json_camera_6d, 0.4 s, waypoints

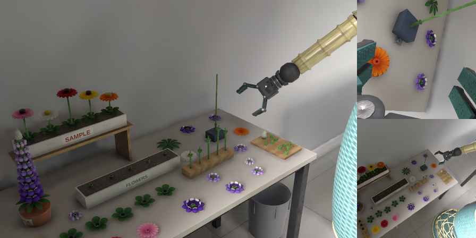R 299 -67 1737, -77 57 27, -52 -82 25, 112. Camera 863, -2 -89 -45
{"arm": {"position": [0.299, -0.067, 1.737], "rotation": [-0.365, -0.048, -0.930, -0.519, -0.819, 0.246], "gripper": 0.112}}

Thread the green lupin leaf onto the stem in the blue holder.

{"arm": {"position": [0.303, -0.061, 1.731], "rotation": [-0.552, -0.330, -0.766, -0.284, -0.789, 0.545], "gripper": 0.112}}
